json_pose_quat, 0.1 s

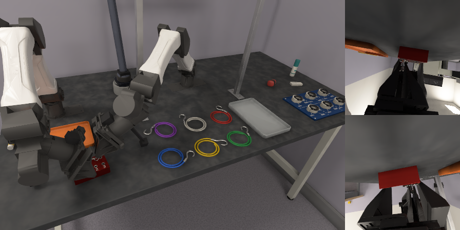R 399 -252 18, -3 77 -63, -100 -3 0, 60. L 380 -216 43, -13 -83 -55, 99 -15 -1, 11. Camera 891 -290 556, -68 43 -59, 49 87 7
{"right": {"position": [0.399, -0.252, 0.018], "rotation": [0.298, -0.648, 0.629, 0.309], "gripper": 0.060}, "left": {"position": [0.380, -0.216, 0.043], "rotation": [0.306, 0.667, 0.574, -0.363], "gripper": 0.011}}

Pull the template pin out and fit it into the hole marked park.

{"right": {"gripper": 0.050}, "left": {"rotation": [0.307, 0.668, 0.573, -0.362], "gripper": 0.001}}
